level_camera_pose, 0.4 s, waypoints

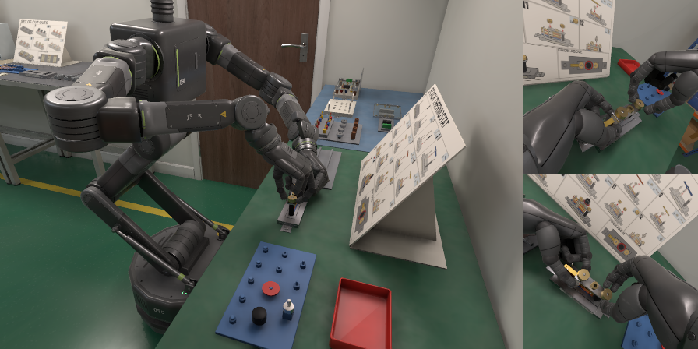R 74 423 642, -1 100 0, 99 1 -17, 20, tips 15 29 124, 24 64 125, 6 65 125, -9 40 61, -21 39 55. L 98 457 699, -55 47 -69, -78 0 62, 6, tips 16 -32 125, 16 -61 125, 7 -44 65, -10 -42 57, -21 -41 52. Base. Camera 491, 1 50 87, 100 -1 0
R519606411499600500599501483020t500500500i500500500m500500500r500500500l500500500 L524614425445547431422500562006t500500500i500500500m500500500r500500500l500500500 B500500500

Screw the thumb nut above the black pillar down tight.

R519606410499600501597501523011t500504500i500495500m500495500r500500505l500500504 L525614425445547431422500562000t501492498i500506498
